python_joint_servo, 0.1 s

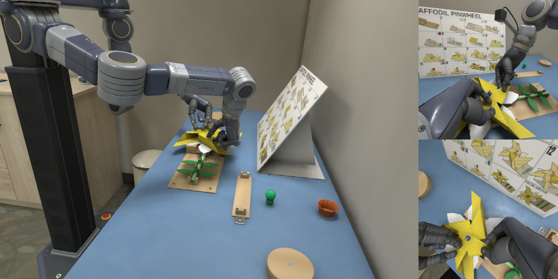R joints 18 74 -87 52 100 -82 32, 501 -38 842, -76 27 -60, 65 24 -72, 0, tips 16 36 124, 16 54 125, 7 44 68, -10 42 61, -22 41 54. L joints 39 -1 -52 115 20 -65 31, 445 21 854, 6 -64 -76, -100 -8 0, 1, tips 15 -35 124, 16 -58 125, 7 -44 74, -10 -40 66, -21 -39 59. Torso joints 539. Base. Camera 617 -838 1182, -14 91 -39, 99 17 3
right.servo_j([0.319, 1.291, -1.519, 0.915, 1.750, -1.426, 0.553])
right.gripper.move(0.000)
right.move_thumb(0.016, 0.036, 0.124)
right.move_index(0.016, 0.054, 0.125)
right.move_middle(0.007, 0.044, 0.068)
right.move_ring(-0.010, 0.042, 0.061)
right.move_little(-0.022, 0.041, 0.054)
left.servo_j([0.689, -0.010, -0.906, 2.002, 0.347, -1.141, 0.541])
left.gripper.move(0.001)
left.move_thumb(0.015, -0.035, 0.124)
left.move_index(0.016, -0.058, 0.125)
left.move_middle(0.007, -0.044, 0.074)
left.move_ring(-0.010, -0.040, 0.066)
left.move_little(-0.021, -0.039, 0.059)
torso.move(0.539)
base.move(0.000, 0.000, 0.000)

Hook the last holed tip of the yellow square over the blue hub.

right.servo_j([0.323, 1.292, -1.519, 0.924, 1.748, -1.427, 0.557])
right.gripper.move(0.002)
right.move_thumb(0.016, 0.033, 0.124)
right.move_index(0.015, 0.057, 0.125)
right.move_middle(0.007, 0.044, 0.067)
right.move_ring(-0.010, 0.042, 0.060)
right.move_little(-0.021, 0.041, 0.054)
left.servo_j([0.688, -0.014, -0.907, 1.991, 0.343, -1.135, 0.533])
left.gripper.move(0.004)
left.move_thumb(0.010, -0.032, 0.124)
